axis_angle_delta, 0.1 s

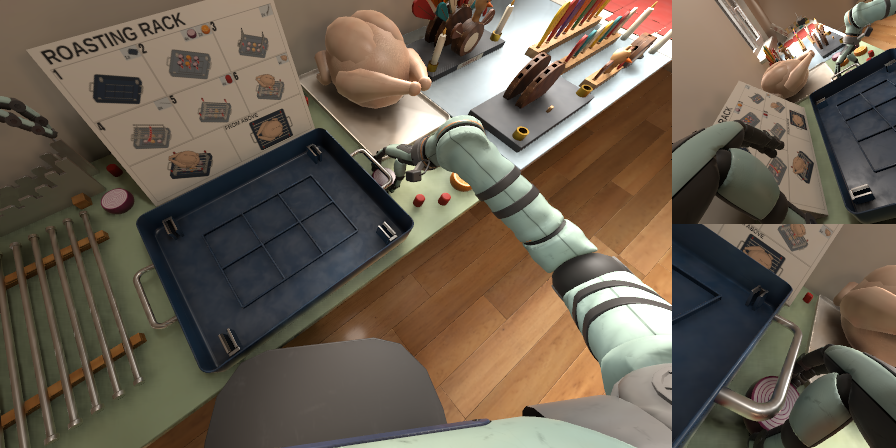R 541 -174 18, -9 20 -98, 92 38 0, 56, tips 13 5 105, 18 74 105, 4 73 105. L 442 363 253, -5 -19 -98, -76 64 -9, 81, tips 13 10 103, 18 -89 104, 3 -90 105. Base. Head -6 50. Camera 174 -8 514, 46 -7 -89, -11 -99 2

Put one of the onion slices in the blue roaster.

right position: 0.0 0.0 0.0; rotation: -0.26 -0.80 -0.55 0.1; gripper: 3.7; thumb: 0.0 1.4 -0.1; index: 0.0 -0.8 0.0; middle: 0.0 -0.5 -0.1
left position: 0.0 0.0 0.0
base: 0.0 0.0 0.0
